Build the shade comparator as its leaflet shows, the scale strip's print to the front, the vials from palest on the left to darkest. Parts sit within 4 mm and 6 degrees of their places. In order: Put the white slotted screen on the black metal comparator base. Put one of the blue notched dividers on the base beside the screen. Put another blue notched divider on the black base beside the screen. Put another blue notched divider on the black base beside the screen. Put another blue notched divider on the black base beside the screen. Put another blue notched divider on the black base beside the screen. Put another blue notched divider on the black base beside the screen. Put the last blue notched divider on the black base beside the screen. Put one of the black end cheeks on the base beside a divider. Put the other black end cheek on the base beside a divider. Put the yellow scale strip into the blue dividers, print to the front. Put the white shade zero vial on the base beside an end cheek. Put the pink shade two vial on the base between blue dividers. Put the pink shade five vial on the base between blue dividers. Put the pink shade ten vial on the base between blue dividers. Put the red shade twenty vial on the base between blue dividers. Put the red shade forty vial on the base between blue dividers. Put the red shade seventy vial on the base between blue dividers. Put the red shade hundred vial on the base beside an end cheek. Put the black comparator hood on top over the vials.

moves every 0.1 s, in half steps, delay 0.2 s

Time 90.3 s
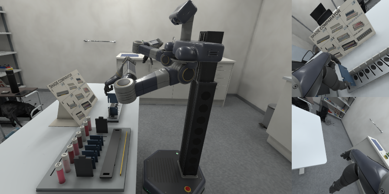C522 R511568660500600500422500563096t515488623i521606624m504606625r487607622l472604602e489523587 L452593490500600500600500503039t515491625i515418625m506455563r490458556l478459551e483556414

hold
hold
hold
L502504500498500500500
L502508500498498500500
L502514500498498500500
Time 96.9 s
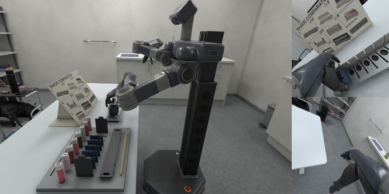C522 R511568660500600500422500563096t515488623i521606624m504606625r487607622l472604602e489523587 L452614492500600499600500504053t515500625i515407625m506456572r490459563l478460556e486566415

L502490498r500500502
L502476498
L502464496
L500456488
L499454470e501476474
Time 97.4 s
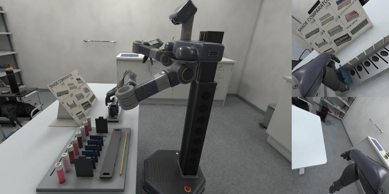C522 R511568660500600500422500563096t515488623i521606624m504606625r487607622l472604602e489523587 L452609492500600499600500504053t515500625i515407625m506457574r490460566l479461559e486565415

L499460450e511476454
L496468428e528488433
L494476410e542492421
L495482402e552492415
L495486400e562496416
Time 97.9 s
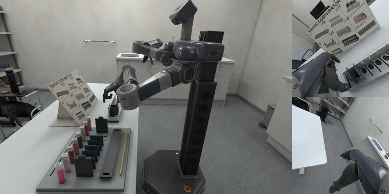C522 R511568660500600500422500563096t515488623i521606624m504606625r487607622l472604602e489523587 L451600476500600499600500504053t515500625i515407625m506457574r490460566l479461559e492560400

L495490400502502500500e572500422
L495494398e578500430
L495496398e580500438
L495500398e581500446
L495502398e581498454
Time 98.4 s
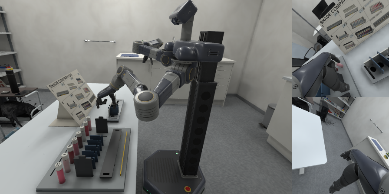C522 R511568660500600500422500563096t515488623i521606624m504606625r487607622l472604602e489523587 L449597448500600500600500503053t515500625i515407625m506457574r490460566l479461559e512560379

L495504398
L495506400
L495510406
L496514416e554502485
L498516430e542502491
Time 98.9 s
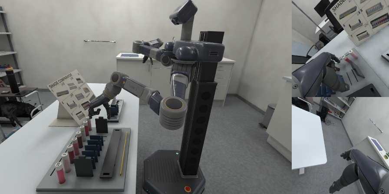C522 R511568659500600500422500563096t515488623i521606624m504606625r487607622l472604602e489523587 L448599421500600500600500503053t515500625i515407625m506457574r490460566l479461559e534561370

L497518450e530506495
L499520472
L502516488
L502506496
hold
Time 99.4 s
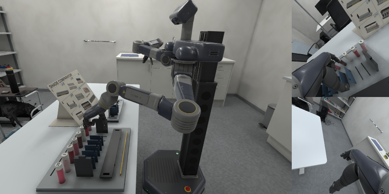C522 R511568659500600500422500563096t515488623i521606624m504606625r487607622l472604602e489523587 L447604409500600500600500503053t515500625i515407625m506457574r490460566l479461559e541562369

hold
L502514500
L502532500
L502542500
L502542500500500502500
L502534500
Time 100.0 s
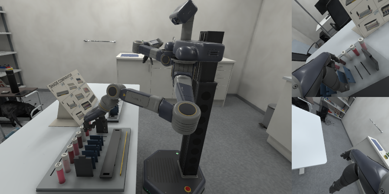C522 R511568659500600500422500563096t515488623i521606624m504606625r487607622l472604602e489523587 L447609409500600500600500503053t515500625i515407625m506457574r490460566l479461559e542566371

L502524500
L502512498e500500500
L502504498
hold
hold
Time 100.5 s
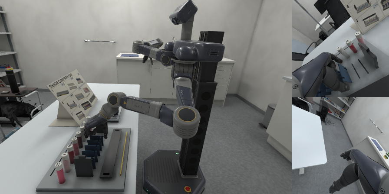C522 R511568659500600500422500563096t515488623i521606624m504606625r487607622l472604602e489523587 L447616408500600500600500503053t515500625i515407625m506457574r490460566l479461559e543569371

Lt501497500i500504500
Lt501489500i500512500
L502498500t500489500i500512500
Lt500490500i500505500
Lt500499500i500503500
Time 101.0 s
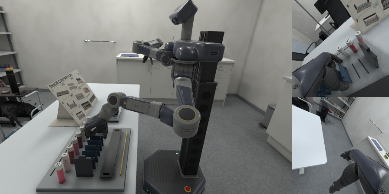C522 R511568659500600500422500563096t515488623i521606624m504606625r487607622l472604602e489523587 L447616409500600500600500503041t515492625i515416625m506457574r490460566l479461559e543569371

Lt501493500i501510500m500500498r500500498l500500499
Lt501486499i501518498m500500497r500500497l500500497
Lt501482499i502519498m500500497l501500497
Lt501480498i502519497m500500497r500500497
Lm500500497r500500497l501499498
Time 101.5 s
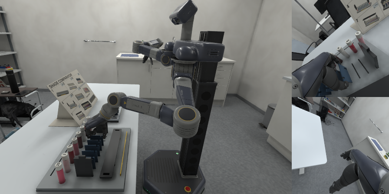C522 R511568659500600500422500563096t515488623i521606624m504606625r487607622l472604602e489523587 L447616409500600500600500503039t515492625i515418625m506457571r490460563l479461557e543569371

Lm500500497l500500498
Lm500500497r500500497l500500498
Lm500500497l500500498
hold
Li501519498m500500497r500499498l500499498
hold
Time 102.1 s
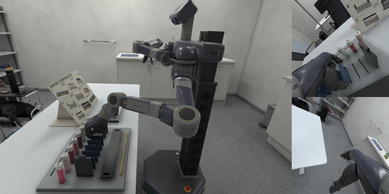C522 R511568659500600500422500563096t515488623i521606624m504606625r487607622l472604602e489523587 L447616409500600500600500503039t515491625i516418625m506457566r490460559l479460553e543569371

hold
L502484500m500499499r500499498l500499499
L502466500
L502448502
L502432508t502481498i501520497m500499500r499498499
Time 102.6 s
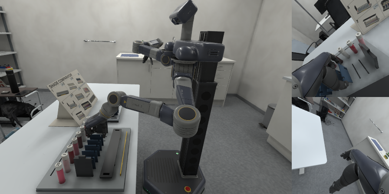C522 R511568659500600500422500563096t515488623i521606624m504606625r487607622l472604602e489523587 L447613409499600500600501503039t515491625i516418625m506456563r490458556l478459551e543567371

L501418522e472454489
L503414540e462448491
L506420560e450454499
L506434576e438458506
L506450588
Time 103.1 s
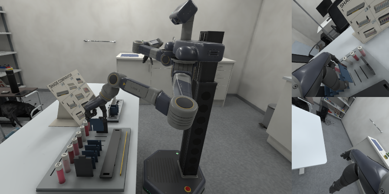C522 R511568659500600500422500563096t515488623i521606624m504606625r487607622l472604602e489523587 L447591417499600500600501503040t516491625i515418625m506455563r490457556l478459551e534556369

L507466596
L509480602e417476534
L509490604e413478546
L509498604t500480498e412486556
L509504602e416492564
